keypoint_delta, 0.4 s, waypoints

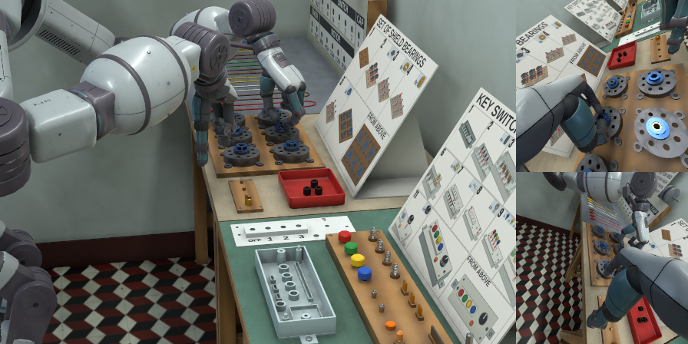R -90 634 1587, -2 100 -5, 34 5 94, 68, tips 21 -2 153, 21 118 155, 9 55 92. L 53 673 1819, 1 100 0, -71 1 71, 6, tips 25 -38 134, 27 -74 136, 9 -55 81. Base. Camera 707, 0 40 92, 100 1 0

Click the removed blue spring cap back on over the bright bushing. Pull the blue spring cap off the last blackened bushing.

R500500500502501504499500496t500501500i500500500m500500500 L499506500497500503504500497t500501499i500499500m500500499 B500500500
